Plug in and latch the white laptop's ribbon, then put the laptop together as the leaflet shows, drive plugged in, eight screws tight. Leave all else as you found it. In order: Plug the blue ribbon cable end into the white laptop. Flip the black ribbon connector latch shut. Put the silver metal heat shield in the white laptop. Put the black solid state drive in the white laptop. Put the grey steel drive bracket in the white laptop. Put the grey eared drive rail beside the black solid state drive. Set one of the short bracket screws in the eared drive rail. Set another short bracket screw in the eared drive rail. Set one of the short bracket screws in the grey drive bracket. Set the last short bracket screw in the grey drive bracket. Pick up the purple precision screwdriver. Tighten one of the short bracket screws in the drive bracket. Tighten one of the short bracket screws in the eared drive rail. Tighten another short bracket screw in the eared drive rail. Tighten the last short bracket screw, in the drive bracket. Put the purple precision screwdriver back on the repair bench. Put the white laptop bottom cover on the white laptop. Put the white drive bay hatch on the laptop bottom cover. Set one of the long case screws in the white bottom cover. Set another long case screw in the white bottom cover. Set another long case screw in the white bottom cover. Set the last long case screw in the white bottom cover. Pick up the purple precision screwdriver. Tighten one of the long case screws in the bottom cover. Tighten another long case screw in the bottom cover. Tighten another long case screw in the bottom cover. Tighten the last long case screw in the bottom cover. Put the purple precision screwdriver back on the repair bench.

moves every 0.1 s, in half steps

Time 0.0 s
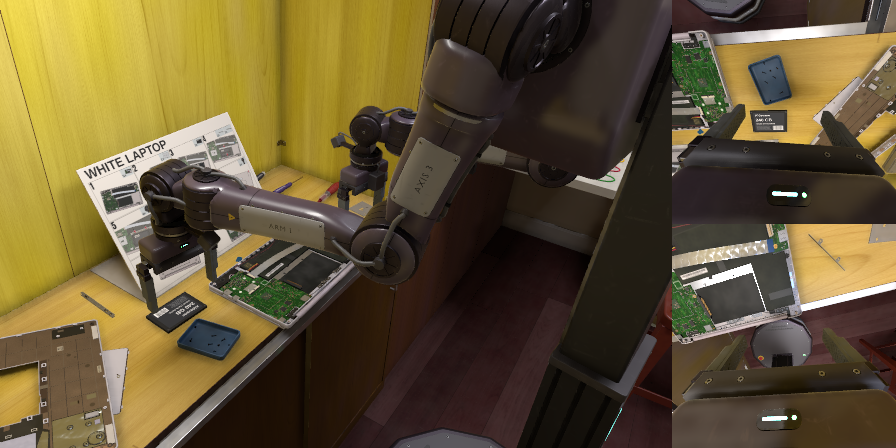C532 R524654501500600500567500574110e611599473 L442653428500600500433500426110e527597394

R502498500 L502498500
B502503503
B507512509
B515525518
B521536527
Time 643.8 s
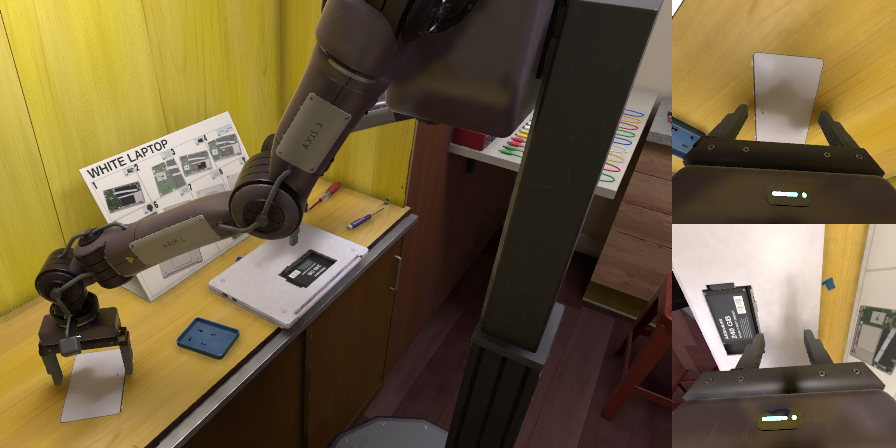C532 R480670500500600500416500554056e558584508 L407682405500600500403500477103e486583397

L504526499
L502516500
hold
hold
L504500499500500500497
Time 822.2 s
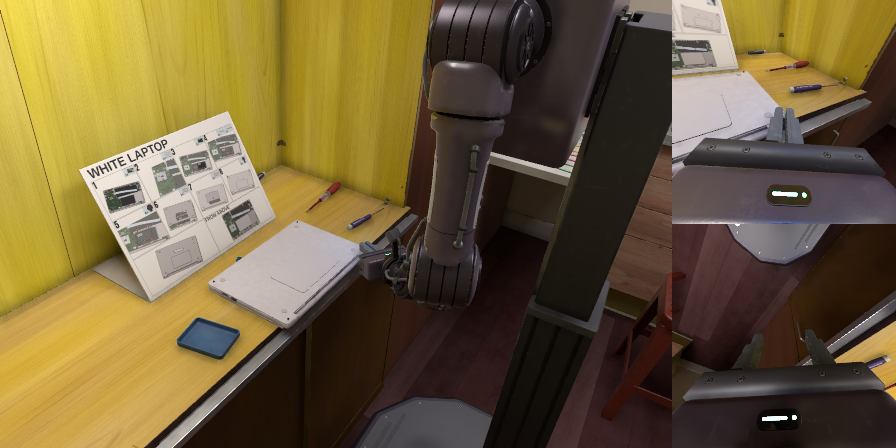C532 R579674518497599517402500482060e637573557 L528678507460521589591500541003e546608393

L502500498500502500505
hold
hold
hold
hold
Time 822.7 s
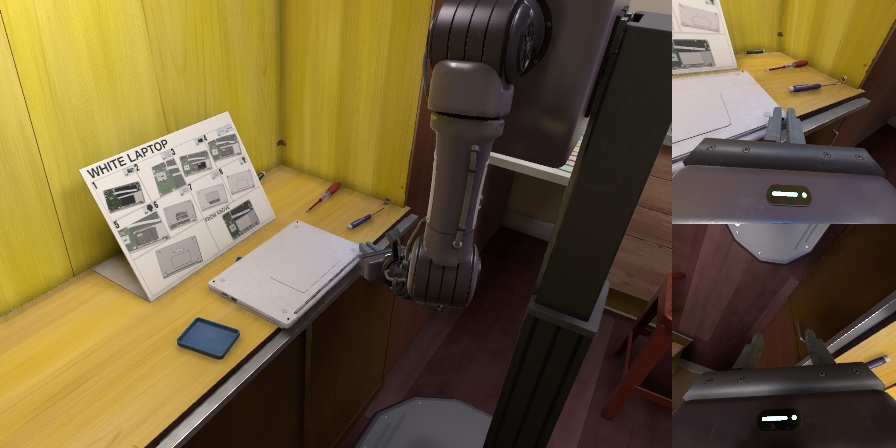C532 R579674518497599517402500482060e637573557 L528678507461521590592500540007e545608393

hold
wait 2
L502488491
L505478485
L505478485
L503482487
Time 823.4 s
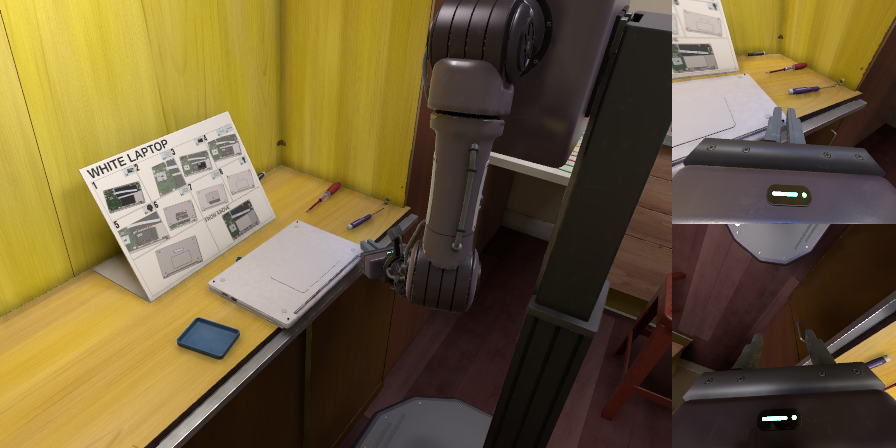C532 R579674518497599517402500482060e637573557 L529674505461521589591500540007e544608389

L502490491
hold
hold
hold
hold
L502498498
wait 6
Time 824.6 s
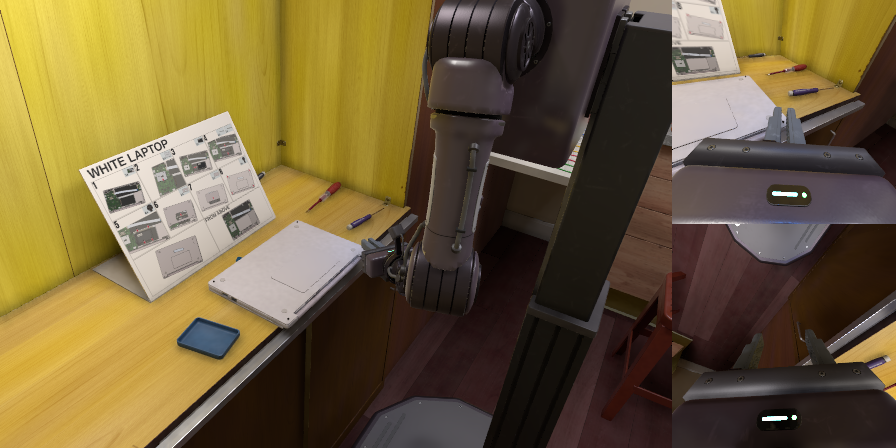C532 R579674518497599517402500482060e637573557 L529673504461521590591500540007e544607388

R491490504500508502496 L499484496
R480480510498522502500 L498470492500498492500e498492472
R469482517499550506500 L491464469502492469500
R458486523500576508500 L482464445503486446500
R456490524500590510500 L476472427503478428500
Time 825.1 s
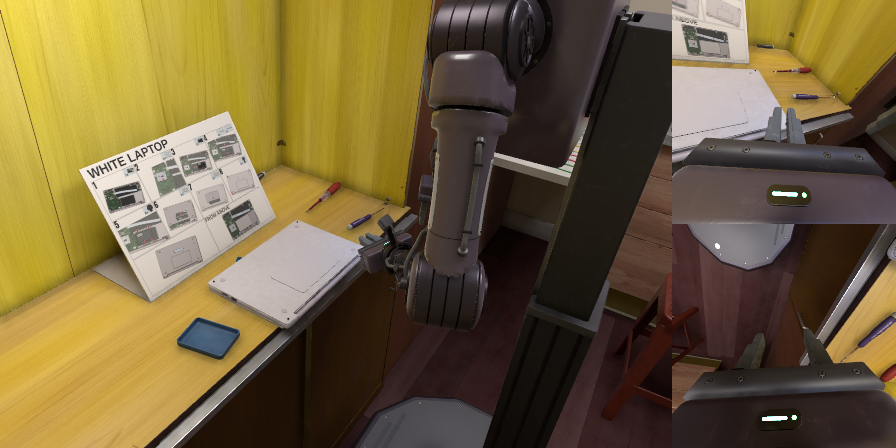C532 R571670523499599517404495526056e638579552 L526666496461532587584473547007e542603376

R458492523499596513496 L475484421502472416500
R462494522501598512500 L479490423500466414500
R464496522503596512496 L481492428499460416500
R466496522503596512500 L481494432499454420500
R465494520503594512496e477564374 L482496434498450423500
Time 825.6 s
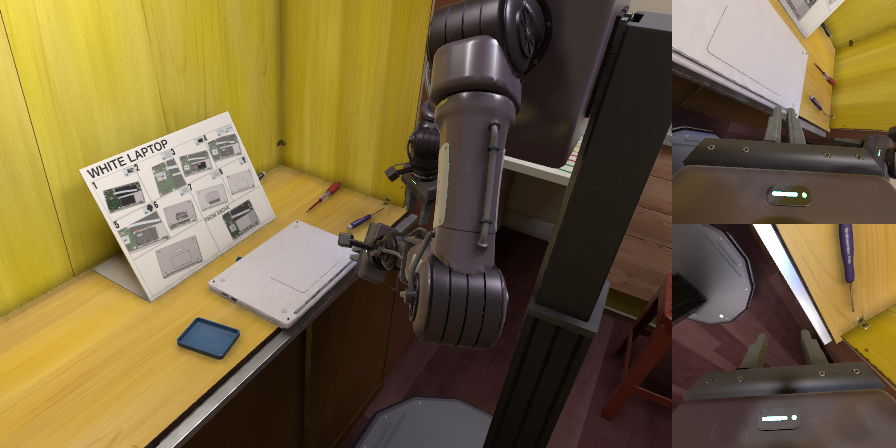C532 R561669530502599516463486592044e636597530 L521663476469561573520429568007e540591357

R467494517503594512500e483550363 L484496436496446425500
R471494518504598511496e485530393 L484494434493442428500
R470494521506598511500 L483494432491436430500
R466492522507596513496 L482492434490432435500
R466492524507596513500 L482492436487430439500
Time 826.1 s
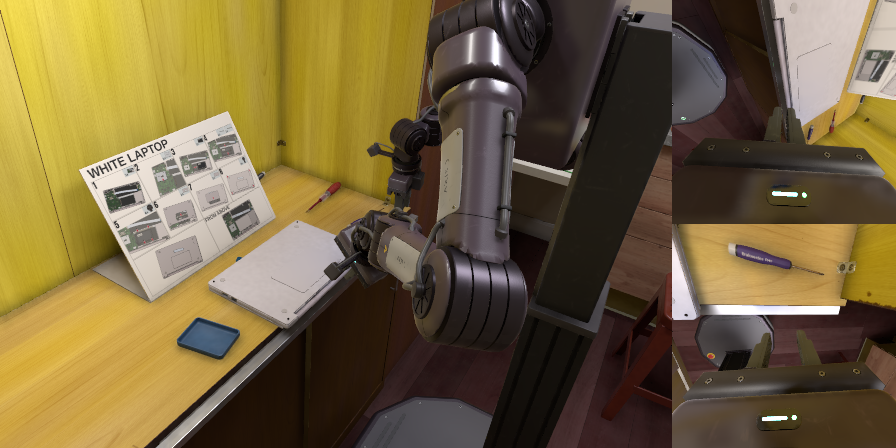C532 R552668535507599515552483584036e630605506 L515662458480583552437448558007e539582348

R468494523509594512496 L484492436484428444500e516488488
R471494518508588510500 L485492432483428450500e526498497
R471494518508584510500 L485492432483430457500e532510505
R469494519508588510500 L483490428482430463500e534524517
R466494522511592512500 L480490425480430465500e531536528
